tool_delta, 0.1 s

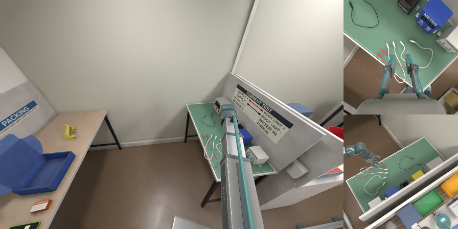R 418 639 649, 27 92 30, 76 -1 -65, 24. Base. Camera 877, 0 63 78, 100 0 0

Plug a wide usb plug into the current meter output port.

R493489564497502508500 B500500500
